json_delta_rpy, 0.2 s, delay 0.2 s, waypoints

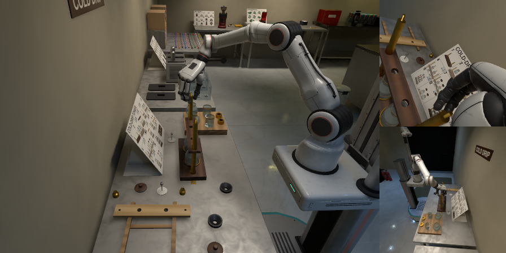R 525 -445 306, 1 -2 -100, 78 62 0, 30, tips 21 41 176, 34 92 178, 9 92 178, -14 57 94, -30 56 84. Base. Camera 618 702 840, -7 -85 -53, -100 6 3

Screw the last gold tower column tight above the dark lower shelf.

{"arm": {"position": {"x": -0.4, "y": -0.4, "z": -1.4}, "rotation": {"roll": 1.0, "pitch": 0.6, "yaw": 23.2}, "grip": 0.16, "thumb": {"thumb_x": 0.1, "thumb_y": 4.3, "thumb_z": -0.1}, "index": {"index_x": 0.0, "index_y": -3.9, "index_z": 0.0}, "middle": {"middle_x": 0.0, "middle_y": -4.9, "middle_z": 0.0}, "ring": {"ring_x": -0.1, "ring_y": 0.0, "ring_z": -0.3}, "little": {"little_x": 1.1, "little_y": -0.8, "little_z": -0.7}}, "base": {"forward": -0.2, "left": 0.6, "turn_left": 0.0}}
